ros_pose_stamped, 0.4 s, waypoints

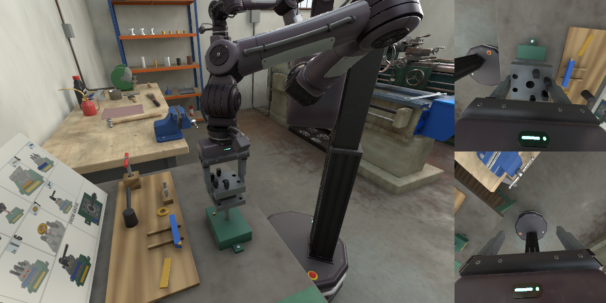R 444 -19 358, 0 0 -100, 0 -100 0, 110. L 227 544 154, 0 0 -100, 76 65 0, 76. Base. Camera 60 961 481, 31 -83 -47, -94 -34 -3
right_pose: {position: {x: 0.4438, y: -0.0187, z: 0.3578}, orientation: {x: 1.000, y: 0.000, z: -0.001, w: 0.002}}
right_gripper: {position: 0.1100}
left_pose: {position: {x: 0.2266, y: 0.5435, z: 0.1537}, orientation: {x: -0.420, y: -0.908, z: 0.000, w: 0.002}}
left_gripper: {position: 0.0760}
base: {forward: 0.0000, left: 0.0000, turn_left: 0.000}

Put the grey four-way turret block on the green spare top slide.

right_pose: {position: {x: 0.4428, y: -0.0202, z: 0.3584}, orientation: {x: 1.000, y: 0.000, z: 0.000, w: 0.001}}
left_pose: {position: {x: 0.2258, y: 0.5420, z: 0.1473}, orientation: {x: -0.421, y: -0.907, z: 0.001, w: 0.000}}
left_gripper: {position: 0.0659}
base: {forward: -0.0002, left: -0.0002, turn_left: 0.000}
